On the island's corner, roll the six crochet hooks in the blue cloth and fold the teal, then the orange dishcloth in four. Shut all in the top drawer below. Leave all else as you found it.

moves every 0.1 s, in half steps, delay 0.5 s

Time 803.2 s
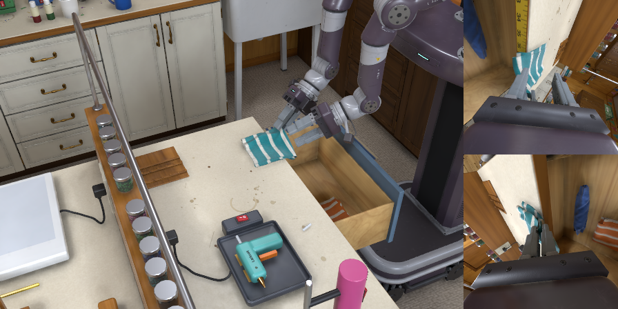C540 R522738559437565457561575524010e572634595 L531732542410543488459410483048e592639549

L503524500500500503500
L500526500
L500526500
L500516500
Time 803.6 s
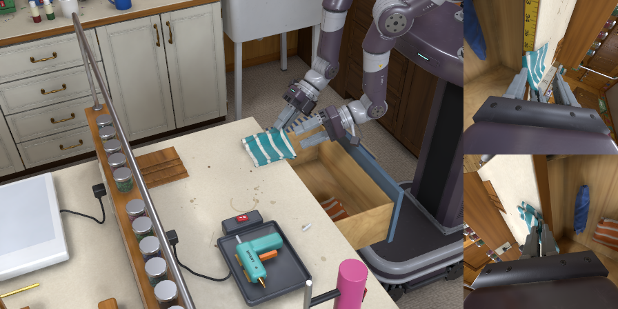C540 R522738559437565457561575524010e572634595 L535736544408535485467407486052e593647552

hold
hold
hold
L500504500499500498504
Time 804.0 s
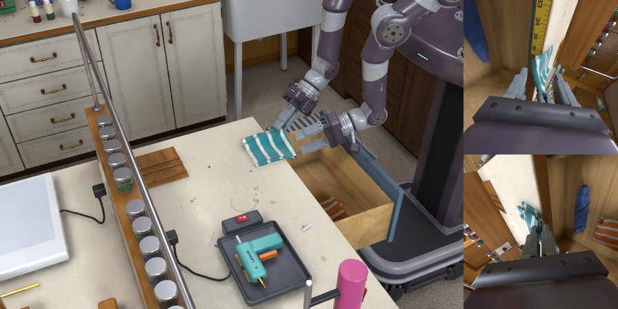C540 R522738559437565457561575524010e572634595 L535741544407534485468406486052e592654552

L499510498499500498508
L497508497
L495504497498498501500
L492502496
L489500496
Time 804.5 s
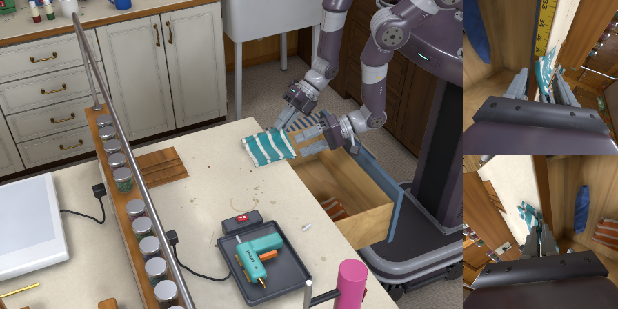C540 R522738560437565457561575524010e572634595 L535742544407534485468406486052e592654552

L485498491
L482498491499498498500
L480498491
L474498490
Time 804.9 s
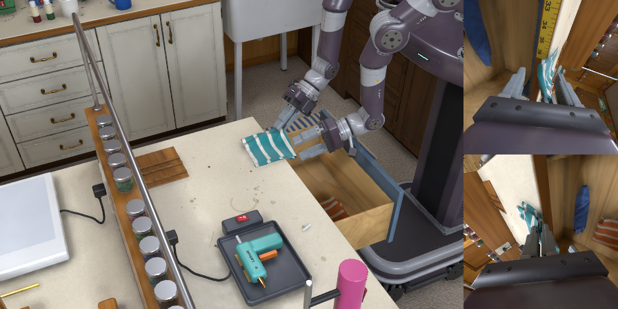C540 R522738559437565457561575524010e572634595 L533744543407534484468406487060e592657552

L472498487
L472498487
L484498493
L496498498
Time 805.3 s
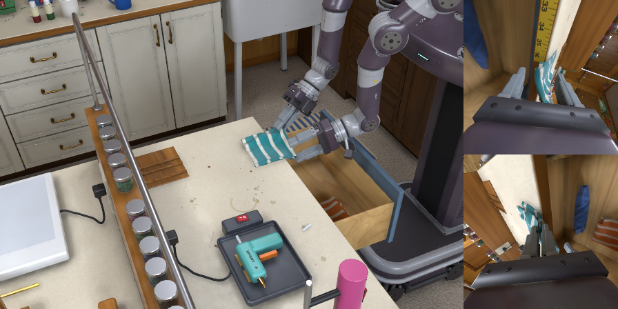C540 R522738559437565457561575524010e572634595 L529744541408534483467406487060e591657551

hold
hold
L503496500500498500496
L503492500
